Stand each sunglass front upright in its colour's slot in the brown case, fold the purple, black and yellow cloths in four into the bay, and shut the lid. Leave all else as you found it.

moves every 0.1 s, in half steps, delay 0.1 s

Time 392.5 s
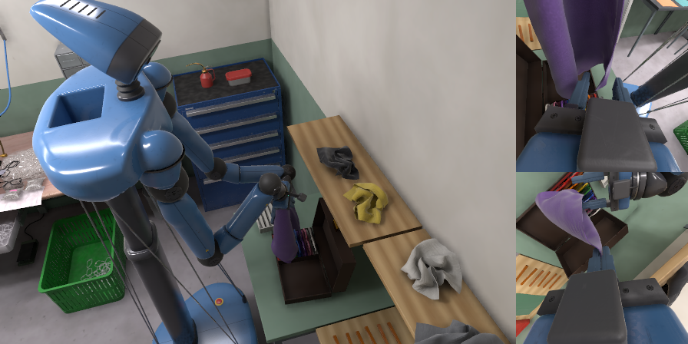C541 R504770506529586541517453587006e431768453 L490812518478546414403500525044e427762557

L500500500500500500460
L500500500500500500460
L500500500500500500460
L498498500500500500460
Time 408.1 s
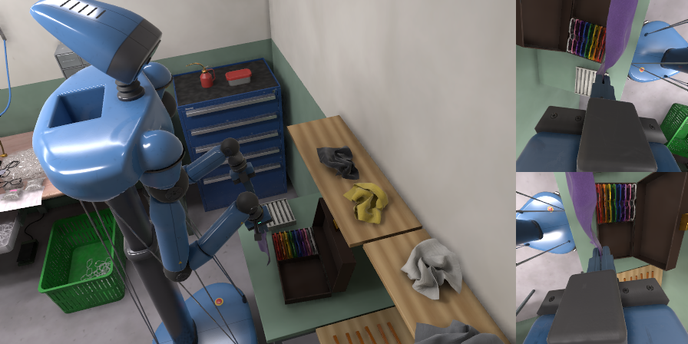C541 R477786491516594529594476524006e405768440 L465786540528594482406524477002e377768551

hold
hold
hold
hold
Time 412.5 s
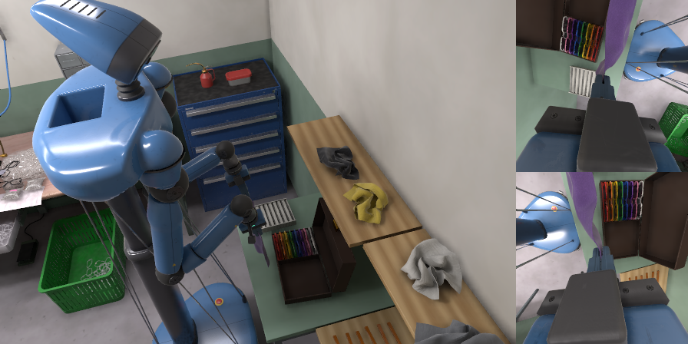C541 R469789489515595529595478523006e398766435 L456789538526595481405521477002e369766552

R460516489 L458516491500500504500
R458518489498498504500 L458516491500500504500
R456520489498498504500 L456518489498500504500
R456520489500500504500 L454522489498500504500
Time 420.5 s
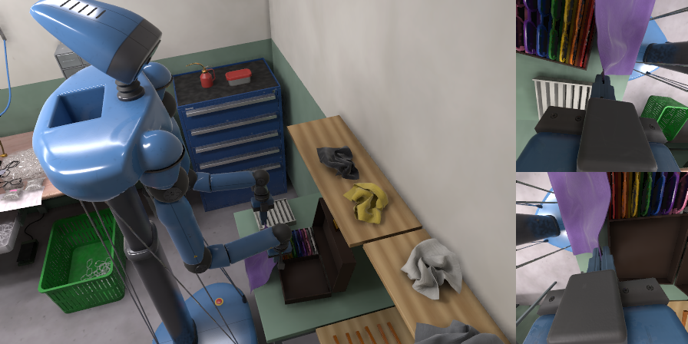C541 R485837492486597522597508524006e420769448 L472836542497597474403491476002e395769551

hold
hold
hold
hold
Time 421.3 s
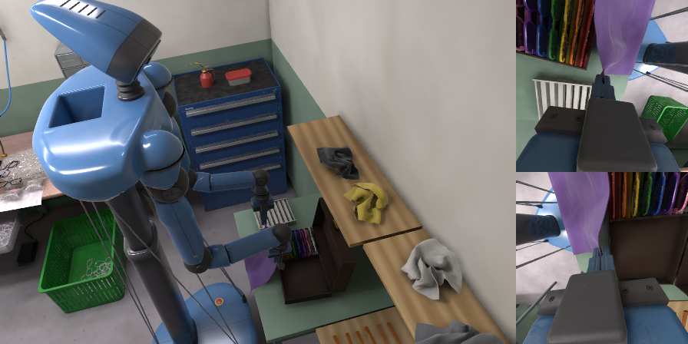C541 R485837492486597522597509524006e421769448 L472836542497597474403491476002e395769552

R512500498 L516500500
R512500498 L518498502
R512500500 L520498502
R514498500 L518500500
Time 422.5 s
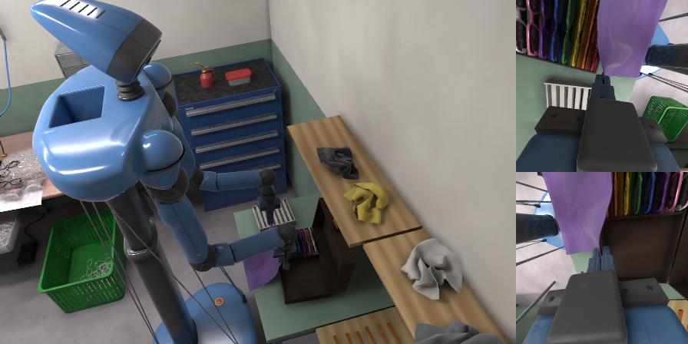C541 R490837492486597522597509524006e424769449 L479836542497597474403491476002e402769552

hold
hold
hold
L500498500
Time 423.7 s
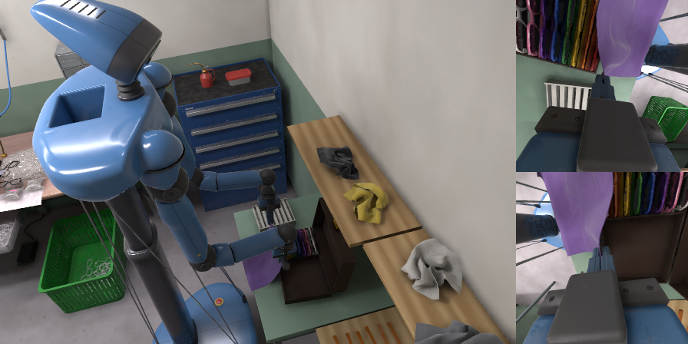C541 R490837492486597522597508524006e424769449 L479836542497597474403491476002e402769552

hold
hold
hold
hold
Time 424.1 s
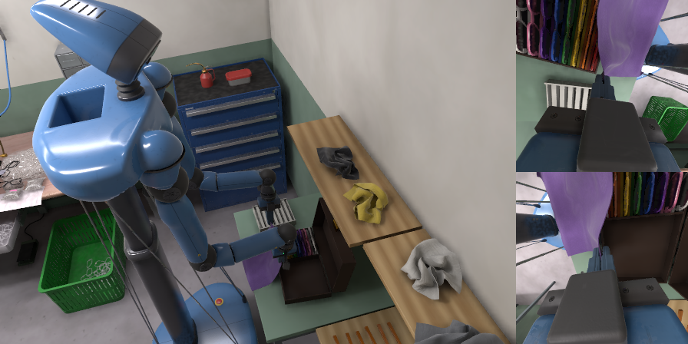C541 R490837492486597522597509524006e424769449 L479836542497597474403491476002e402769552

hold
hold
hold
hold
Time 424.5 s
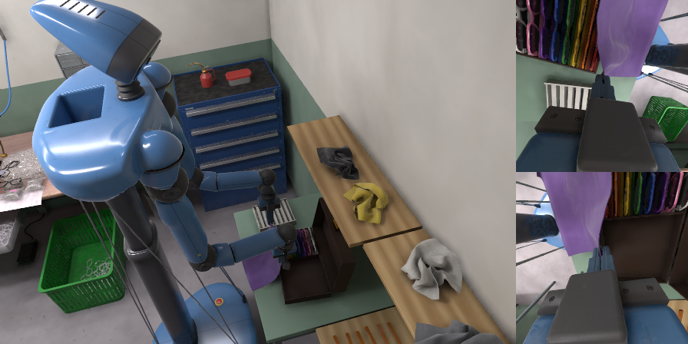C541 R490837492486597522597509524006e424769449 L479836542497597474403491476002e402769552

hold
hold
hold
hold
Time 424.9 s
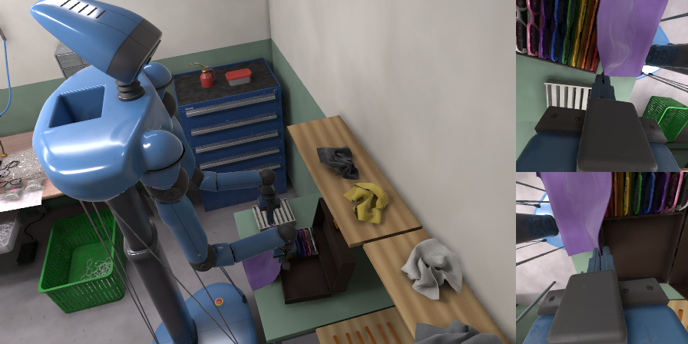C541 R490837492486597522597509524006e424769449 L479836542497597474403491476002e402769552

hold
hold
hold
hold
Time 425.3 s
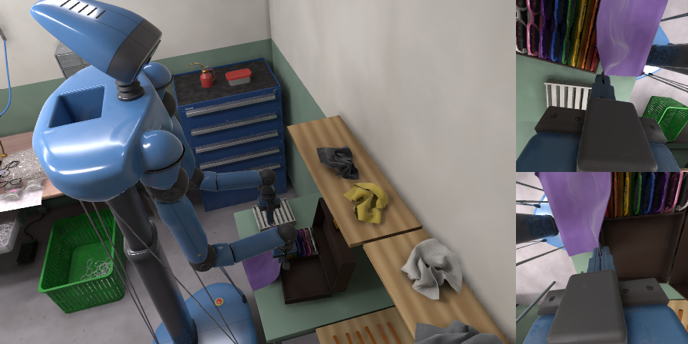C541 R490837492486597522597509524006e424769449 L479836542497597474403491476002e402769552

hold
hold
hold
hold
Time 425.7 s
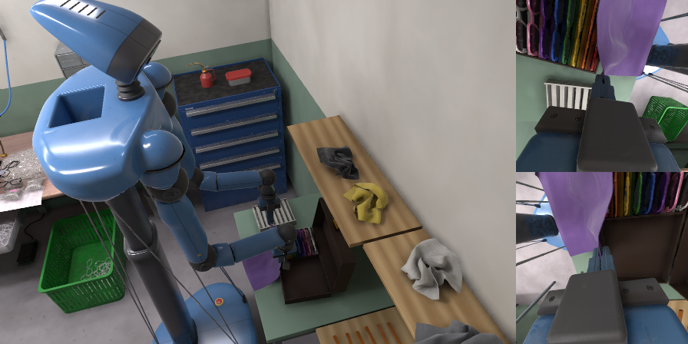C541 R490837492486597522597509524006e424769449 L479836542497597474403491476002e402769552

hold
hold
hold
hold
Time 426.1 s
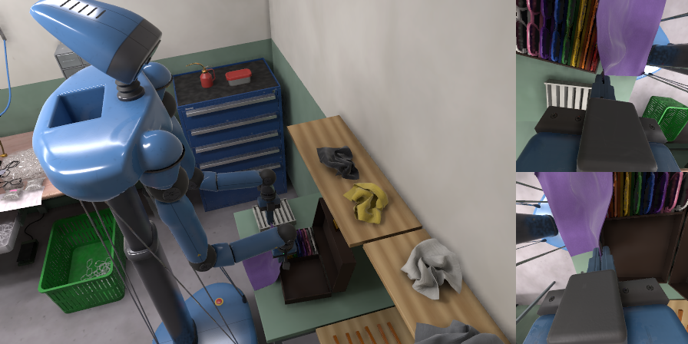C541 R490837492486597522597509524006e424769449 L479836542497597474403491476002e402769552

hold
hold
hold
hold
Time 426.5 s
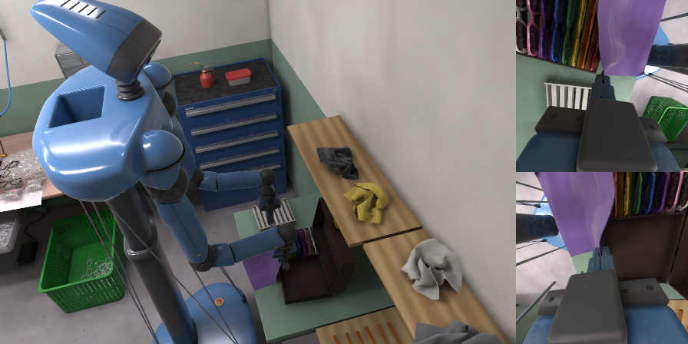C541 R490837492486597522597509524006e424769449 L479836542497597474403491476002e402769552

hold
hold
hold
R496504498500500498500 L494504498500500498500
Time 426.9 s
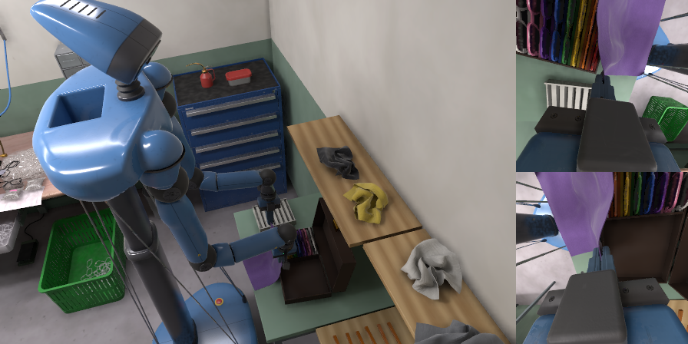C541 R490837492486597522597509524006e424769449 L479836542497597474403491476002e402769552

R492508494502500494500 L490508494500500494500
R488508492504500492500 L486510492500500492500
R488510490504500492500 L484510490502500490500
R488512490504500490500 L482512490502500490500
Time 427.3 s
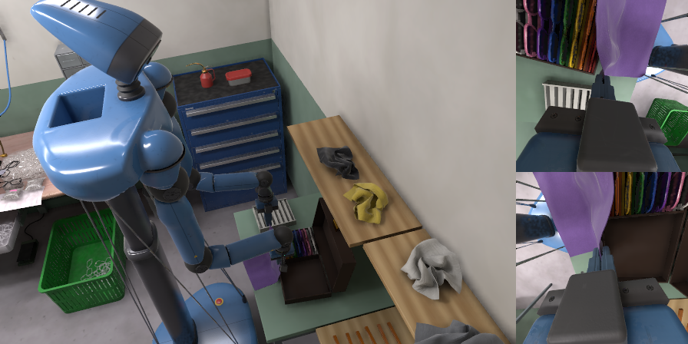C541 R488839490491597524597503524006e419769447 L476838541503597475403496476002e396769552

R486514490504500490500 L482514490502500490500
R484516490504500488500 L480514490500500488500
R484514492504500488500 L480514490500500486500
R480514490504500488500 L478514490502500486500
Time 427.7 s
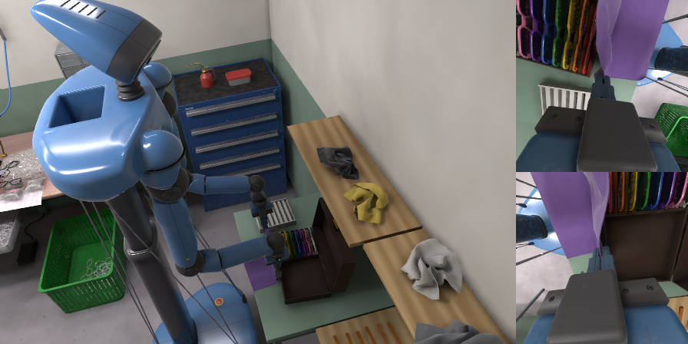C541 R484842488499596527597494524006e412769444 L472842538511596475403505476002e387769551

R478516490504500486500 L476514490502500486500
R478516492506500486500 L474516490502500486500
R478516492506500486500 L472516492502500486500
R476518492504500486500 L472516494502500486500
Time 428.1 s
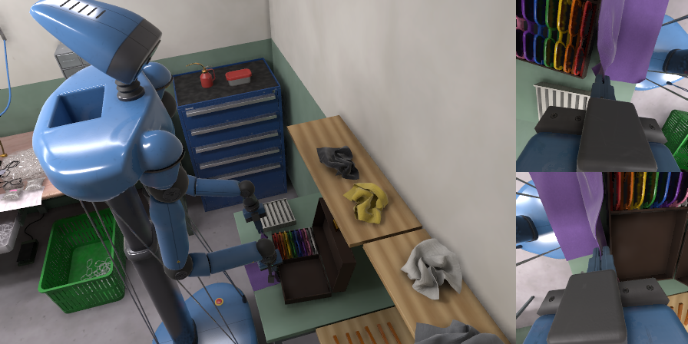C541 R479846486509595530596483524006e402768441 L467845536521595477404516476002e377768552

R478518494504498486500 L472518494502500484500
R480518494506498486500 L474520492502502484500
R480520494506500486500 L474520494502502486500
R478522494506500486500 L476522494502500486500
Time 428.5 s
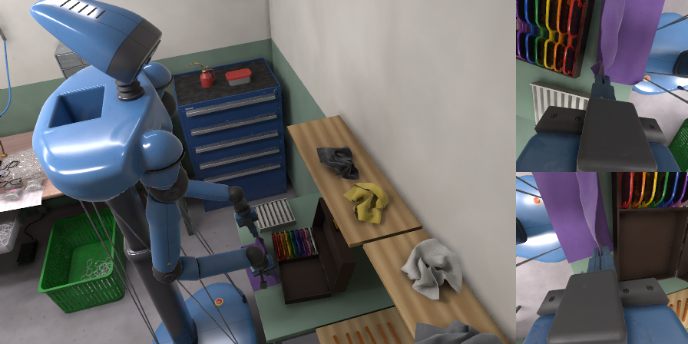C541 R475850485519592534593472524006e395766437 L461849535532592478406527478002e368766553

R478522494506500486500 L478522494502500484500
R480520494506500486500 L480520494502500484500
R480520496504500488500 L480520494502500486500
R482520496504500488500 L482520496502500486500
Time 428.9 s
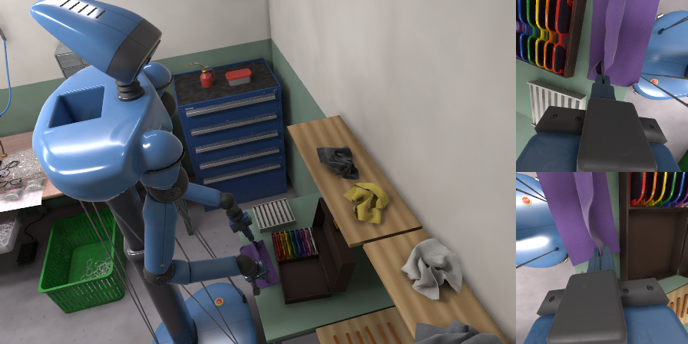C541 R470855484529588537590462522006e389764434 L456854534542588479410538478002e362764555

R482520494504500488500 L482520496502500488500
R484518496504500490500 L484518496502500488500
R484518496504498490500 L484516496502500488500
R488514498504500490500 L484516496502500490500
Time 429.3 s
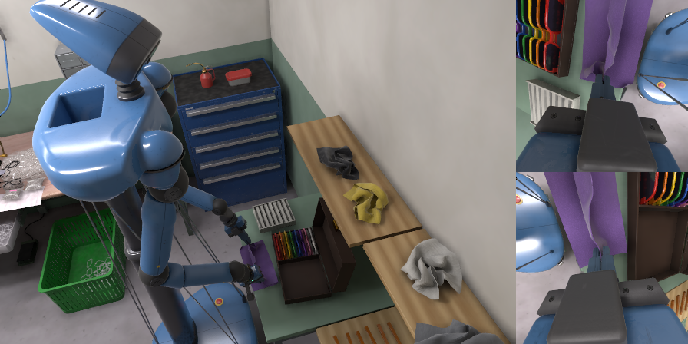C541 R467859483536584540586454522006e387763432 L452858533550584481414546479002e359763559

R486514498504500490500 L486516496502500490500
R488512498504500492500 L490514498502500492500
R490512496502500494500 L492510498500500492500
hold
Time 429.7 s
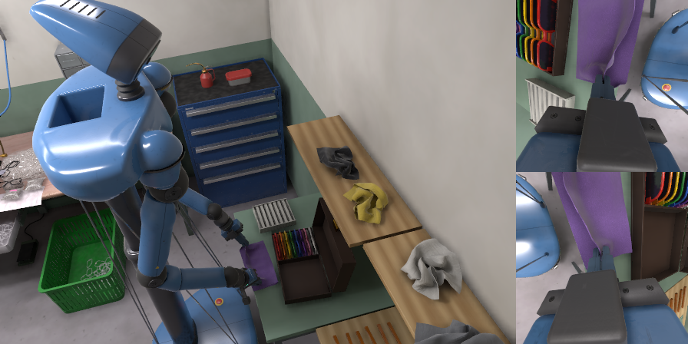C541 R464862482541581542583448520006e386762431 L450862532555581481417552479002e359762562

L498500498
hold
L500500500
R500500500
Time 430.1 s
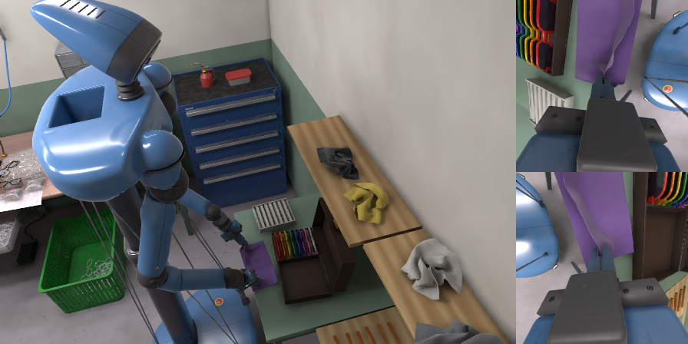C541 R464862482541581542583447520006e386762431 L449862532556581481417552479002e359762562

hold
hold
hold
hold
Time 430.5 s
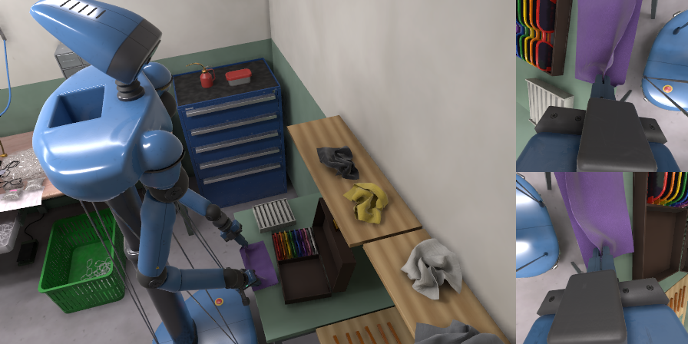C541 R464862482541581542583447520006e386762431 L449862532556581481417552479002e359762562

hold
hold
hold
hold
hold
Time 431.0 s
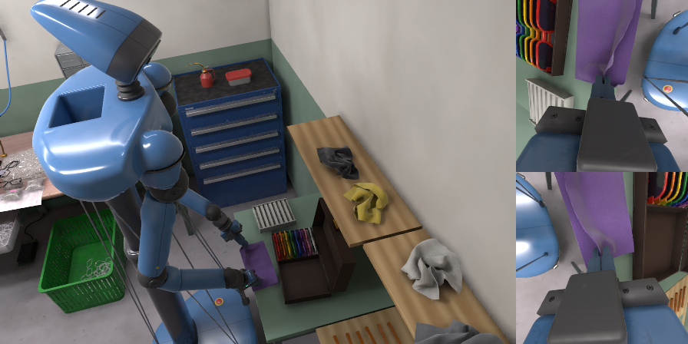C541 R464862482541581542583447520006e386762431 L449862532556581481417552479002e359762562

hold
hold
hold
R500498500500500498515 L500500500502500500516
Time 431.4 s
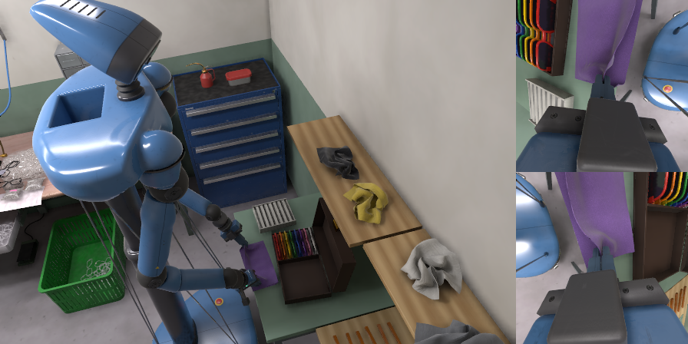C541 R464862482541581542583447520006e386762431 L449862532556581481417552479002e359762562

R498500500500500500513
L500500500500500500500
hold
hold
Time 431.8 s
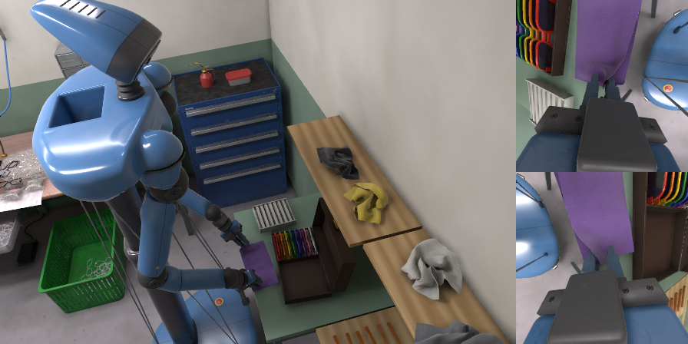C541 R464862482541581542583447520020e386762430 L449862532556581482417552479018e359762562

hold
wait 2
R494488490 L492486506
R490476482 L482476510
R488472482 L478472512
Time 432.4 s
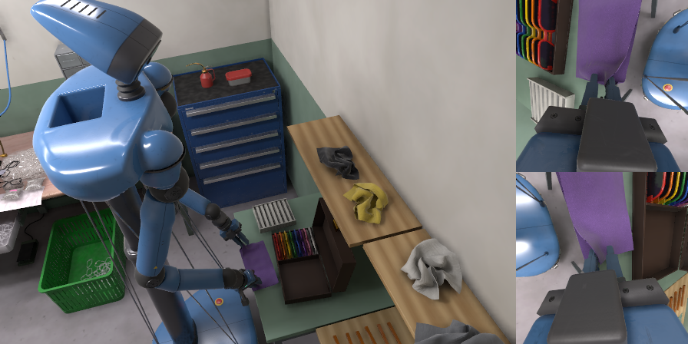C541 R463861481541581542583447520019e384761431 L448860533556581482417552479018e358762562

R486472482 L480472512
R488472480 L480472510
R490472480 L480474510
R490474482 L482474512
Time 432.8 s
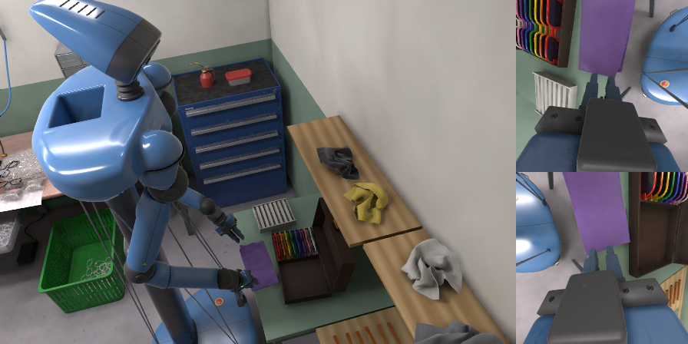C541 R460854477541581542583447520019e376758434 L444854535556581482417552479018e350758562

R490476482 L482474510
R492484488 L488484506
hold
L500500500
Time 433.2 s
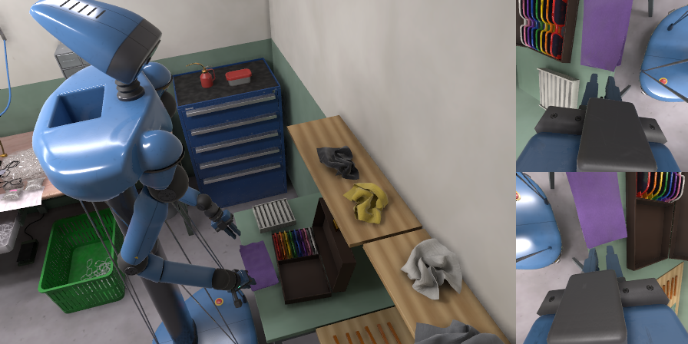C541 R458850474541581542583447520019e370755440 L440850537556581482417552479018e344755561

hold
hold
hold
R500500504500506504500
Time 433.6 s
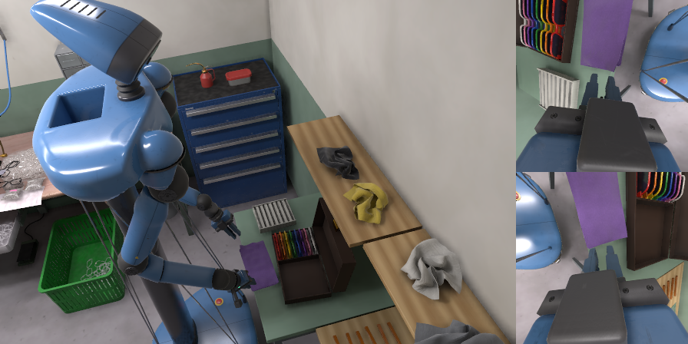C541 R458850474541581542583447520019e370755440 L441850537556581482417552479018e344755561

R502498508500512506500
R504498512500516506500
R504498512500518508500
R506496514500520508500
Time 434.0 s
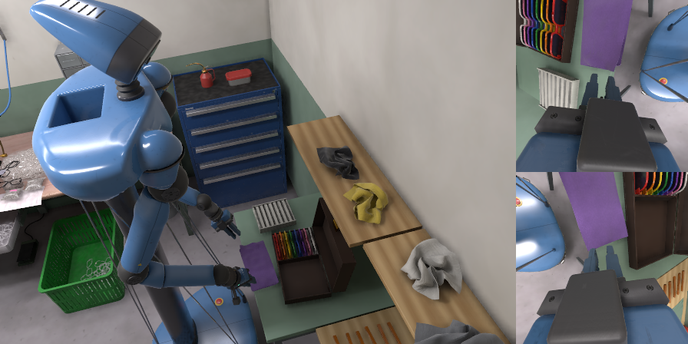C541 R459850476541583537587452511019e374756427 L440850537556581482417552479018e344755561

R506496516500522510506
R506496518502524510500
R506496518500524510512
R504496520500526512500
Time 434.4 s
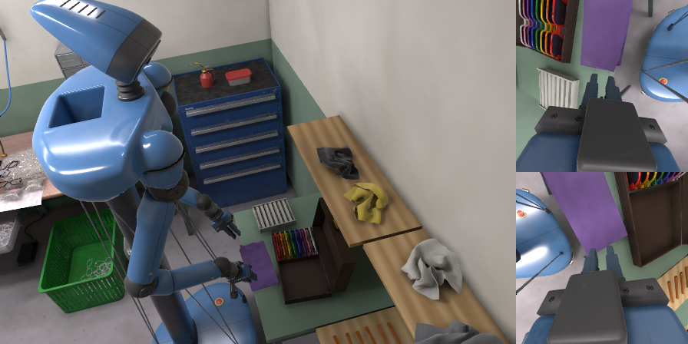C541 R460849479541586532590457497019e381757420 L441850537556581482417552479018e344755561

R506496520500528512517
R506498520500528512500
R504498522500528512506
R504498522500530514500
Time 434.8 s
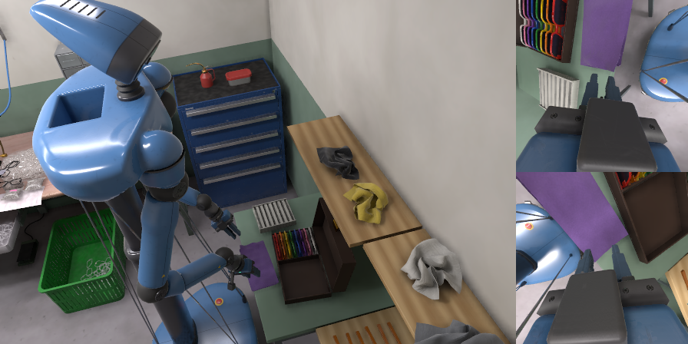C541 R461849484539589523591466478042e390759416 L440850537556581482417552479018e344755561

R504498524502530514507
R504498524500530514500
R504498524500530514507
R504500524500532514500
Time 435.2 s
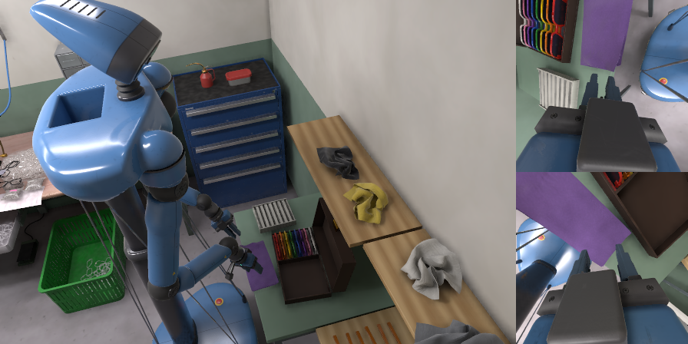C541 R462848490533593514586476455056e399764421 L440850537556581482417552479018e344755561

R504500526500532514506
R504500526500530514500
R502502526500530516507
R502504526500532516500
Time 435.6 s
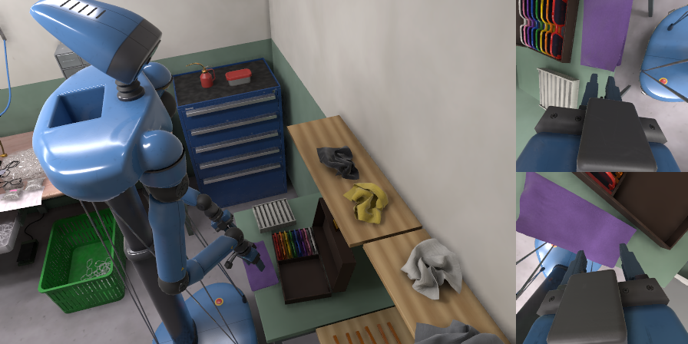C541 R463849495525596507575485435069e405767429 L441850537556581482417552479018e344755561

R502506524500532514507
R502506524500530514500
R502510524500530514504
R502514522500530514500
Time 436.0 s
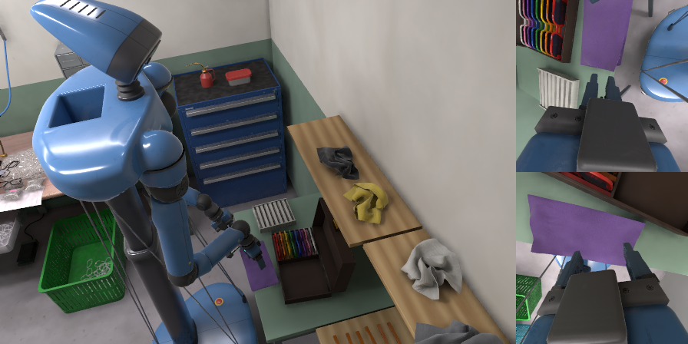C541 R464850501516599502558493419080e411768437 L440850537556581482417552479018e344755561

R500516520500530514500
R500518518500528512500
R498518516500528512500
R498518512500528512500
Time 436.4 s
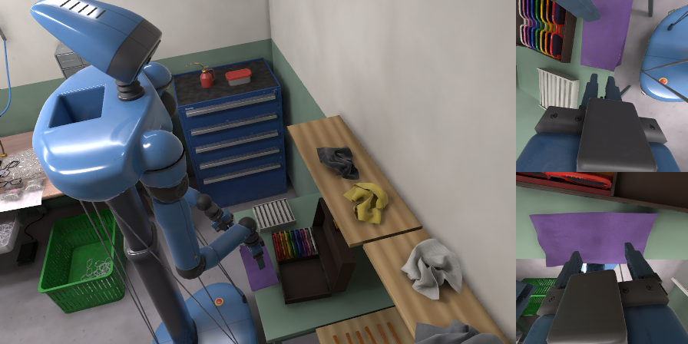C541 R464854504507600500541497409080e415769442 L441850537556581482417552479018e344755561

R498520510500526512500
R498520508502516508500
R500520506502508504500
R500520504
